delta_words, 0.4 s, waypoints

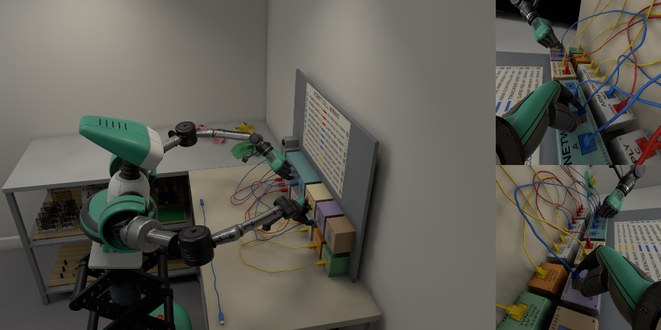R 218 923 1230, 66 74 13, -17 -2 99, 2, tips 13 35 124, 16 59 124, 7 45 63, -10 44 56, -22 42 50. L 173 924 1561, 68 73 10, -18 3 98, 2, tips 16 -34 124, 16 -57 125, 6 -45 63, -10 -43 56, -22 -42 51. Base. Camera 1091, 0 48 88, 100 1 0

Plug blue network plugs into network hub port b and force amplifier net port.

R right 9 down 1 away 5 cw 1 close 2t504516495i502486494m500500500r500500500l500500501 L right 1 away 1 tipaway 0 close 2t505465483i508533481m500500500r500501501l500500500
